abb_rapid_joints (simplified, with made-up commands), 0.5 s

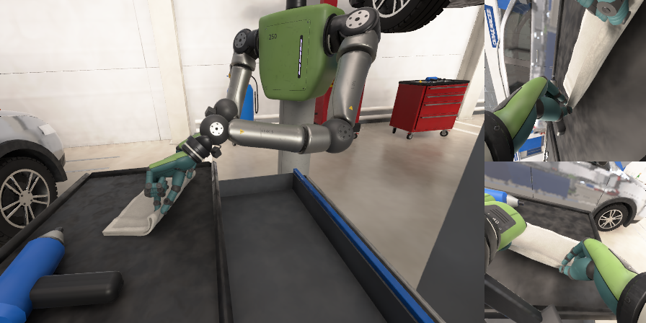R joints 21 3 -40 101 -25 -98 96, 547 -57 868, 34 20 -92, 56 -83 3, 0, tips 15 45 125, 15 61 125, 6 44 72, -10 41 64, -21 39 58. L joints 38 9 -41 78 11 -51 -28, 691 34 868, 56 30 -78, -53 85 -5, 0, tips 15 -40 125, 16 -55 126, 6 -43 71, -10 -40 63, -21 -39 58. Camera 877 465 1163, -68 -62 -40, -66 75 -4
T_ROB_R: MoveAbsJ [21.3,3.2,-40.5,101.0,-25.0,-97.8,96.3], v10, fine, tool0;
T_ROB_R: g_MoveTo 0.0;
T_ROB_R: Set_thumb [14.8,44.9,124.7];
T_ROB_R: Set_index [15.4,61.2,125.2];
T_ROB_R: Set_middle [6.4,43.9,71.8];
T_ROB_R: Set_ring [-9.6,40.6,63.9];
T_ROB_R: Set_little [-21.1,38.9,57.6];
T_ROB_L: MoveAbsJ [37.5,8.7,-41.3,77.6,11.0,-50.8,-27.5], v10, fine, tool0;
T_ROB_L: g_MoveTo 0.0;
T_ROB_L: Set_thumb [15.0,-39.5,125.3];
T_ROB_L: Set_index [16.0,-54.9,126.3];
T_ROB_L: Set_middle [6.3,-43.3,71.5];
T_ROB_L: Set_ring [-9.7,-40.3,63.4];
T_ROB_L: Set_little [-20.9,-39.4,57.5];

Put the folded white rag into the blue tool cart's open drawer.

T_ROB_R: MoveAbsJ [29.4,1.0,-40.8,109.2,-23.4,-110.8,87.8], v300, fine, tool0;
T_ROB_R: Set_thumb [19.8,83.6,102.8];
T_ROB_R: Set_index [22.8,23.4,105.3];
T_ROB_R: Set_middle [6.5,44.0,66.1];
T_ROB_R: Set_ring [-10.5,40.5,58.3];
T_ROB_R: Set_little [-20.6,39.3,53.0];
T_ROB_L: MoveAbsJ [44.0,13.4,-40.2,89.4,19.1,-65.5,-23.1], v300, fine, tool0;
T_ROB_L: Set_thumb [19.9,-80.4,102.4];
T_ROB_L: Set_index [24.9,-13.6,101.5];
T_ROB_L: Set_middle [6.3,-43.4,65.8];
T_ROB_L: Set_ring [-9.6,-40.2,59.2];
T_ROB_L: Set_little [-21.0,-40.0,53.5];
